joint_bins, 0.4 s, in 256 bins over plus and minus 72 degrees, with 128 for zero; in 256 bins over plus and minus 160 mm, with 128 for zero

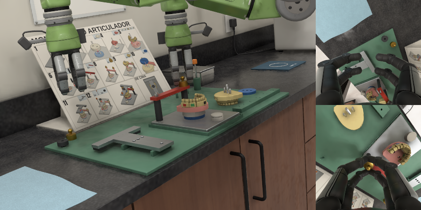R joints -33 28 25 59 122 145 20, 529 95 103, 0 0 -100, -71 71 0, 0, tips 19 -6 146, 18 4 146, -18 5 146, -18 -5 146. L joints 25 21 64 19 132 132 -101, 569 421 148, 0 0 -100, 88 -48 0, 29, tips 18 23 131, 18 -22 130, -18 -22 131, -18 23 131. Torso joints 813. Base. Camera -199 929 327, 68 -68 -25, -72 -68 -13

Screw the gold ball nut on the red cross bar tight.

128 134 116 136 124 133 204 0 128 128 128 128 127 127 128 128 129 128 128 128 128 128 128 128 128 128 128 58 128 128 128 128 128 128 128 128 128 128 128 128 128 128 128 128
